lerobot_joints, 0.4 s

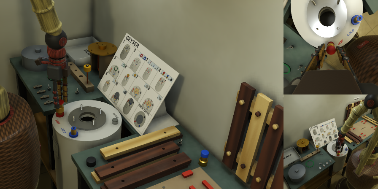R joints -24 -7 43 124 -1 19 64, 322 130 94, 0 -1 -100, -62 -78 0, 42. Torso joints 262. Base. Camera 5 -1181 986, 40 75 -54, 90 -43 7
{"j1.pos": -24.2, "j2.pos": -6.7, "j3.pos": 43.4, "j4.pos": 124.1, "j5.pos": -1.1, "j6.pos": 19.0, "j7.pos": 64.0, "grip.pos": 32, "t1.pos": 261.7, "forward.pos": 0.0, "left.pos": 0.0, "turn_left.pos": 0.0}

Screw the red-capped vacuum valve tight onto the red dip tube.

{"j1.pos": -24.1, "j2.pos": -6.4, "j3.pos": 43.0, "j4.pos": 124.5, "j5.pos": -0.8, "j6.pos": 18.7, "j7.pos": 9.8, "grip.pos": 32, "t1.pos": 261.7, "forward.pos": 0.1, "left.pos": 0.0, "turn_left.pos": 0.0}
